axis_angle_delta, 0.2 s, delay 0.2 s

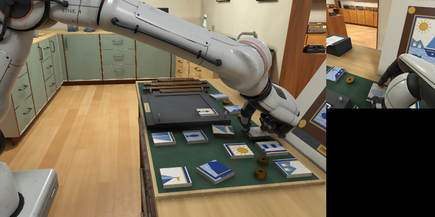R 770 74 37, -1 51 -86, 100 4 1, 16, tips 22 40 177, 22 95 178, 9 61 101, -14 57 90, -30 56 81. Base. Camera 421 -562 346, 12 93 -36, 99 -13 1

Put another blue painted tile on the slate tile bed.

position: 0.0 0.0 0.3; gripper: 0.2; thumb: 0.0 1.0 -0.3; index: 0.1 -1.3 -0.3; middle: 0.0 0.0 -0.7; ring: 0.0 0.1 -0.6; little: 0.0 0.2 -0.5
base: 0.0 0.0 0.0
